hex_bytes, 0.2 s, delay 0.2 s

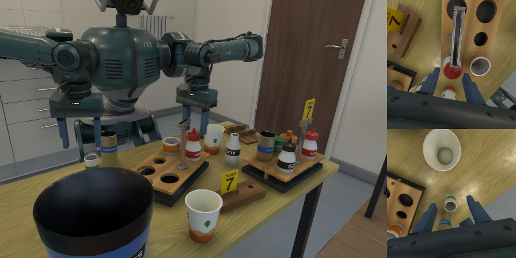R -261 294 605, 0 100 0, -98 0 -22, 63. L 19 292 728, 1 100 -1, -82 1 58, 48. Base. Camera 1155, 2 37 93, 100 -5 0

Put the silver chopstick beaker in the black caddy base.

5F07268028008008006D35FC719821807802833864800800800
